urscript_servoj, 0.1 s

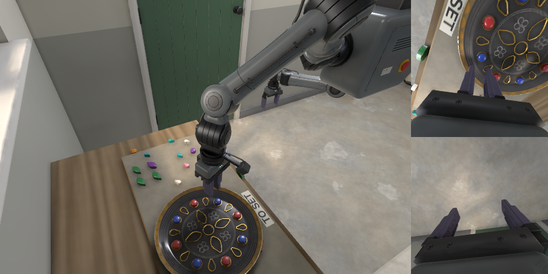R joints 21 -7 -18 65 1 -87 18, 529 -81 577, 0 0 -100, 0 100 0, 94. L joints 45 144 -105 104 -39 25 77, -85 697 846, 0 1 -100, -36 93 1, 23. Torso joints 293. Base. Camera -474 922 1410, 68 -36 -64, -47 -88 -1
servoj([0.3661, -0.1214, -0.3068, 1.1416, 0.0179, -1.5265, 0.3112]) # right
rq_move(0) # right
servoj([0.7838, 2.5187, -1.8365, 1.8089, -0.6794, 0.4290, 1.3445]) # left
rq_move(192) # left
set_torso([0.293])
set_base([0.000, 0.000, 0.0000])

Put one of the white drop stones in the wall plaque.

servoj([0.3660, -0.1217, -0.3057, 1.1417, 0.0175, -1.5265, 0.3107]) # right
servoj([0.7936, 2.5206, -1.7431, 1.9236, -0.7343, 0.3627, 1.5402]) # left
set_base([0.000, 0.000, 0.0003])
